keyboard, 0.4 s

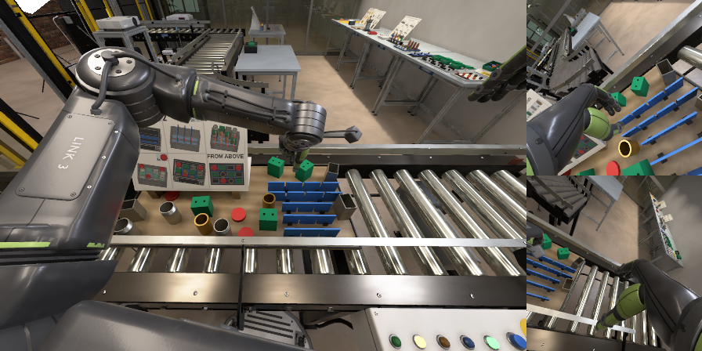R 355 124 244, 0 100 0, 18 0 98, 96, tips 15 -12 123, 21 106 124, 4 106 125, -13 107 122, -28 104 102. L 97 369 393, -2 100 1, -7 0 -100, 19, tips 15 -29 124, 24 -63 126, 6 -63 125, -10 -40 66, -21 -39 60. Base. Head 10 47. Camera 559, 0 73 68, 100 0 0

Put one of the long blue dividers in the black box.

L> d31 f73 w39 q2 x2 thumb 0 1 1 index 0 -1 -1
